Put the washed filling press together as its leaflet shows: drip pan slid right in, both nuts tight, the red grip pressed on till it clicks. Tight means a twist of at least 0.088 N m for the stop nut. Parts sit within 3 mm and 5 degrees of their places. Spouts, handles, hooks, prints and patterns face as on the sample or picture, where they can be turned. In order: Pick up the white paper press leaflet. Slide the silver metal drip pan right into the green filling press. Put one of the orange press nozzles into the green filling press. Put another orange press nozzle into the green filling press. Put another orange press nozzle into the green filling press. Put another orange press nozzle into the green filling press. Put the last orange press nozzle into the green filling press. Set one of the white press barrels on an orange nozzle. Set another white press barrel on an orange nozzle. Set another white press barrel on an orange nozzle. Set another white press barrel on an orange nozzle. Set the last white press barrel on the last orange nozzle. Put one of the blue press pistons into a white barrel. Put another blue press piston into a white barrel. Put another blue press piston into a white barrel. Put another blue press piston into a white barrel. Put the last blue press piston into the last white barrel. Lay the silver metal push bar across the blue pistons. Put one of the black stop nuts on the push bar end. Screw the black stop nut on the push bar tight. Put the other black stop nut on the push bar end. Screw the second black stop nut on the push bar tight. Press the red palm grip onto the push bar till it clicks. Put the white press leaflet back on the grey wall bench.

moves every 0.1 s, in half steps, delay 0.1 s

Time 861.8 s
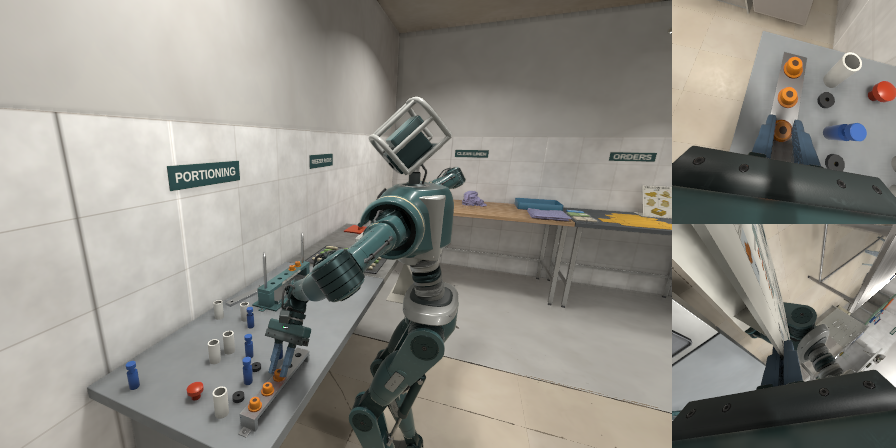C515 R585614613512568428580450467003e635539621 L461645424478582447408500539023e500563394

L498454504
L489452520500508500500
L483456540500518500500
L476460567500526500500
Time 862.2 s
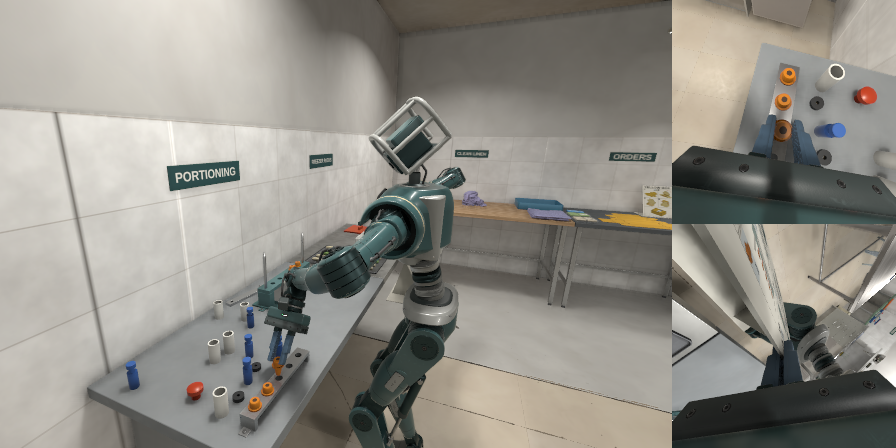C515 R585614613512568428580450467003e635539621 L459635427475582448410500543023e502561393

L472464591500534500500
L469468605500538500500e433518542
L471470609500538500500
L473472611500538500500
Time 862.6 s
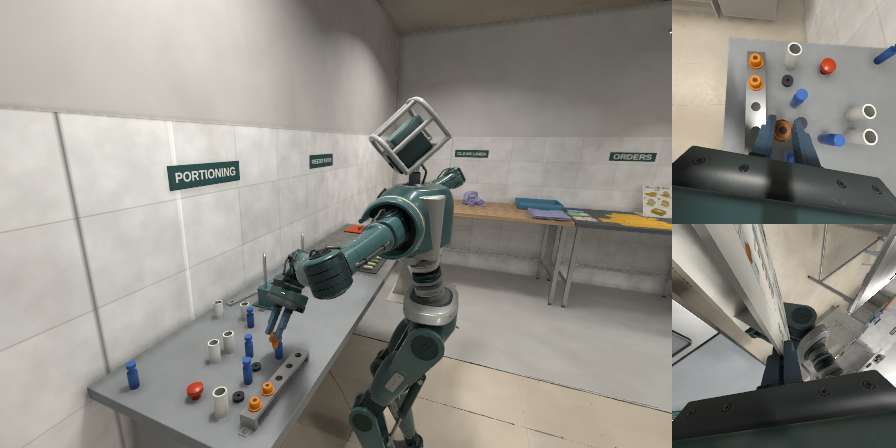C515 R585614613512568428580450467003e635539621 L454628444465582455421500561023e492564399

L477478611500538500500
L477478611500538500500
L479480613500538500500
L481480614502538500500
